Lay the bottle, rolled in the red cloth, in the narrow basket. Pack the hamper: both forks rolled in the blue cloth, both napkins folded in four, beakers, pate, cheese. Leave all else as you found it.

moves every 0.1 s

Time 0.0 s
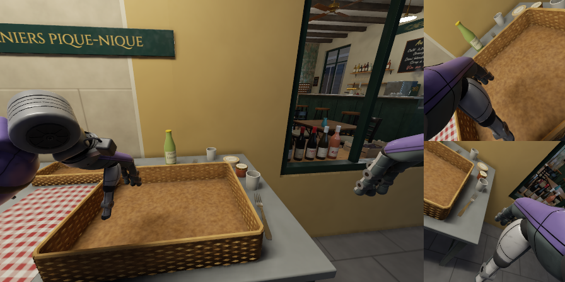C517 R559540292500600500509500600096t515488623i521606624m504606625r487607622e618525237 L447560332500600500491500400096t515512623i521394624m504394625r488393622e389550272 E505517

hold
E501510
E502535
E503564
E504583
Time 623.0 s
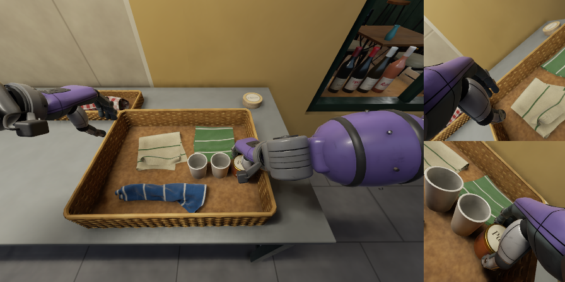C548 R520606316499600503472496596051t515514625i522580625m504580625r488574622e599536280 L433569323505597524479524405033t515477624i521429626m504429626r488428622e372531234 E500549

R500503500t503521497
R500503500
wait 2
Rt501516498i499491499m500494499
Rt500505500i500497500m500498500
Rt500499500i500501500m500501500r500501500
Rt500499500i500501500m500501500r500502500
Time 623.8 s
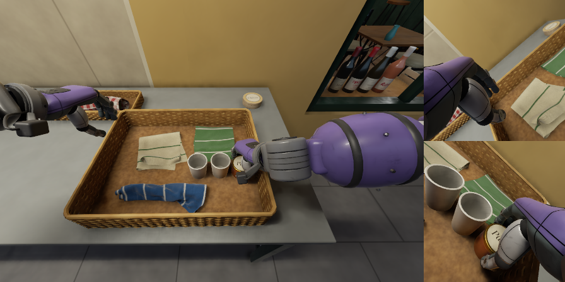C548 R520608316499600503472496596054t516512625i522581625m504581625r488575622e599537280 L433569323505597524479524405033t515477624i521429626m504429626r488428622e372531234 E500549

Rt500498500i500502500m500502500r500503500
Rt500498500i500502500m500502500r500503500
Rt500495500i500505500m500505500r500506500
Rt500496500i500503500m500503500r500509500
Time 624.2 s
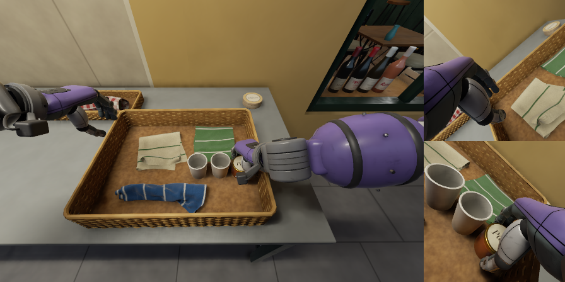C548 R520608316499600503472496596061t516509625i522585625m504585625r487580622e599537280 L433569323505597524479524405033t515477624i521429626m504429626r488428622e372531234 E500549

Rt500498500
hold
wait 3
R500499500
Rt499497500i499503500m500503500r500503500
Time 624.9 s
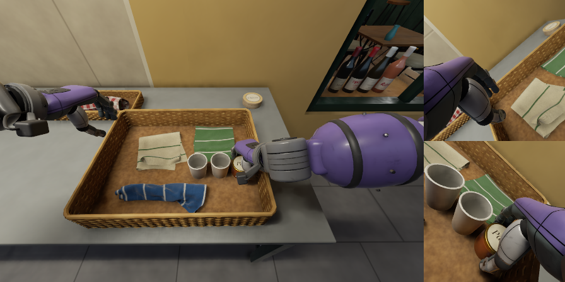C548 R520608316499600503472496596063t516508625i522585625m504586625r487586622e599537280 L433569323505597524479524405033t515477624i521429626m504429626r488428622e372531234 E500549

Rt499495500i499506500m500506500r500506500
hold
Ri500503500
hold
hold
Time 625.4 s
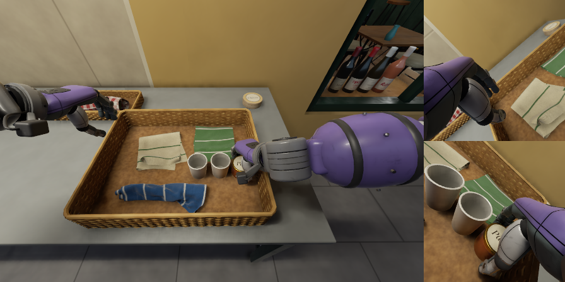C548 R520608316499600503472496596074t515503625i521591625m504591625r487592622e599537280 L433569323505597524479524405033t515477624i521429626m504429626r488428622e372531234 E500549

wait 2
R500499500
R500493500
R500486500
R500482500
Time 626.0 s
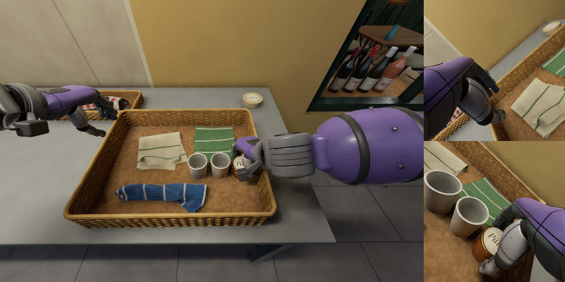C548 R520604316499600503472496596074t515503625i521591625m504591625r487592622e599536280 L433569323505597524479524405033t515477624i521429626m504429626r488428622e372531234 E500549

R500482500
R500483500
R500483500
R500482500e502487499
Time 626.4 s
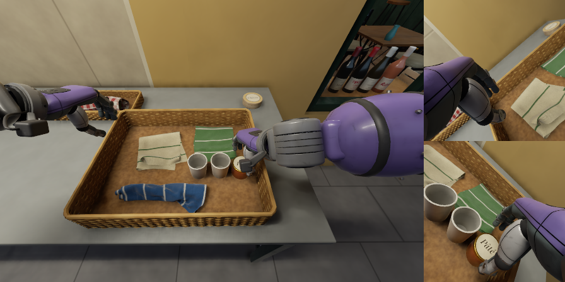C548 R520597316499600503472496596074t515503625i521591625m504591625r487592622e600532279 L433569323505597524479524405033t515477624i521429626m504429626r488428622e372531234 E500549

R500484500e502489499
R500490500e502493499
hold
hold
hold
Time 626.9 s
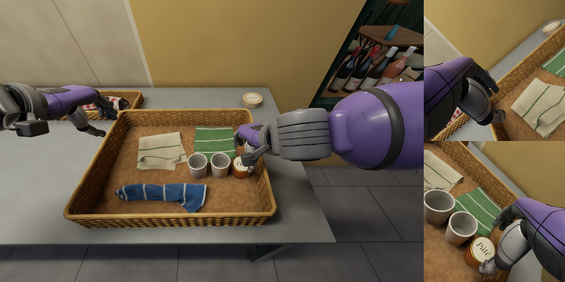C548 R520593316499600503472496596074t515503625i521591625m504591625r487592622e601529279 L433569323505597524479524405033t515477624i521429626m504429626r488428622e372531234 E500549

hold
R502490506t500496500i500503500m500503500r500504500
R505480512t500494500i500505500m500505500r500506500
R507477517m500505500
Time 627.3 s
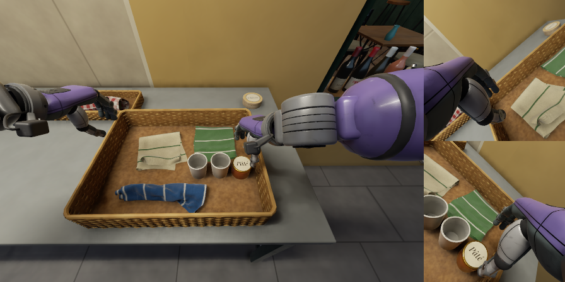C548 R521587320499600503472497596082t514498625i521595625m504595625r487596622e602526278 L433569323505597524479524405033t515477624i521429626m504429626r488428622e372531234 E500549

R508482519i500503500
R511487523500502500500t501494499i500505500m500507500r500506500
R514491526500504500500t501491498i500507500m500510500r500510500e501492498
R515495529500505500500i500507499r500508500
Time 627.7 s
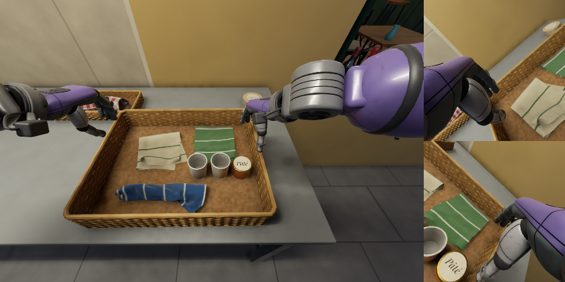C548 R526582330499600503476497597096t515491623i521603625m504604626r487605622e603522277 L433569323505597524479524405033t515477624i521429626m504429626r488428622e372531234 E500549

R516498531499505500500
R517500533499506500500
R518501534500506500500i500501500
R518501534500505500500
